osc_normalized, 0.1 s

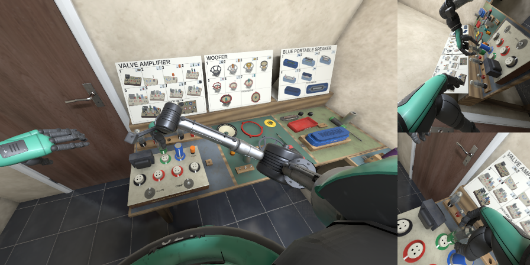R 450 44 180, 0 0 -100, 92 40 0, 32, tips 15 23 124, 24 70 126, 6 70 125, -10 43 56, -22 42 51. L 432 333 240, 52 -7 -85, -28 93 -24, 96, tips 15 12 123, 21 -106 124, 4 -106 125, -13 -107 122, -28 -104 102. Base. Head -14 46. Camera 89 -19 603, 66 -17 -73, -25 -97 1

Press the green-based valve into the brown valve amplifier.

[0.000, 0.000, -0.039, 0.000, 0.000, 0.000, 0.65, 0.000, 0.000, 0.000, 0.000, 0.000, 0.000, 0.000, 0.000, 0.000, 0.000, 0.000, 0.000, 0.000, 0.000, 0.000, 0.000, 0.000, 0.000, 0.000, 0.000, 0.000, -1.00, 0.000, 0.000, 0.000, 0.000, 0.000, 0.000, 0.000, 0.000, 0.000, 0.000, 0.000, 0.000, 0.000, 0.000, 0.000, 0.000, 0.000, 0.000, 0.000, 0.000]
